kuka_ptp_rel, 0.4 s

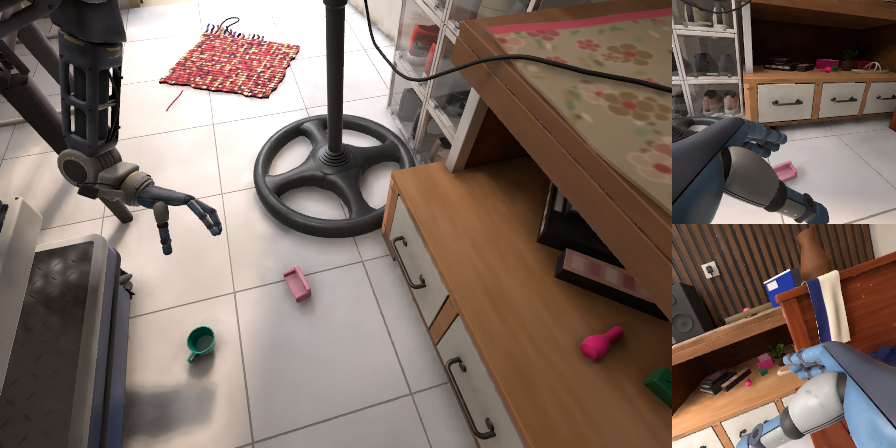R joints 92 48 30 137 94 60 -109, 526 -324 450, 56 77 -29, 82 -55 13, 81, tips 13 -10 103, 18 89 104, 3 90 105, -11 90 102. L joints 45 80 -11 126 -80 -81 35, 469 217 203, 17 -79 -59, -99 -12 -12, 75, tips 13 3 105, 18 -84 106, 3 -85 105, -10 -86 102. Torso joints 20. Camera 621 -202 748, 16 57 -81, 96 -27 0

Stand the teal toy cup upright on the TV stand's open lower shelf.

R: PTP_REL {A1 0.06, A2 -0.29, A3 0.10, A4 0.08, A5 0.00, A6 0.03, A7 0.23}
L: PTP_REL {A1 -8.30, A2 6.40, A3 0.96, A4 -3.72, A5 2.06, A6 6.11, A7 -8.49}
L: GRIP(76.9)
L: SET_thumb({thumb_x 0.1, thumb_y 3.3, thumb_z -0.7})
L: SET_index({index_x 0.0, index_y -0.6, index_z -1.1})
L: SET_ring({ring_x 0.0, ring_y 1.0, ring_z 0.0})
SET_torso({t1 -1.5})
